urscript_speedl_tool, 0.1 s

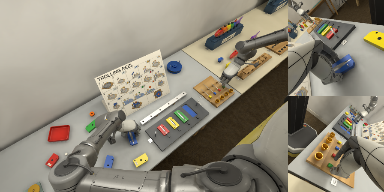R 535 896 742, 0 100 0, -79 0 -61, 11, tips 15 31 134, 17 70 135, 7 47 80, -11 44 71. L -77 933 395, -1 100 0, -93 -1 -36, 35, tips 14 -24 134, 26 -75 135, 7 -75 135, -11 -47 60. Base. Camera 952, 0 81 58, 100 1 0

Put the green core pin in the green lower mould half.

speedl(in_tool([-0.001, 0.036, -0.002, 0.00, 0.00, 0.00]), a=5) # right
rq_move(227) # right
set_thumb([0.000, 0.000, 0.000]) # right
set_index([0.000, 0.000, 0.000]) # right
set_middle([0.000, 0.000, 0.000]) # right
set_ring([0.000, 0.000, 0.000]) # right
speedl(in_tool([0.010, 0.034, 0.001, 0.00, 0.00, 0.00]), a=5) # left
rq_move(206) # left
set_thumb([0.000, 0.000, 0.000]) # left
set_index([0.000, 0.000, 0.000]) # left
set_middle([0.000, 0.000, 0.000]) # left
set_ring([0.000, 0.000, 0.000]) # left
set_base([0.000, -0.022, 0.00])
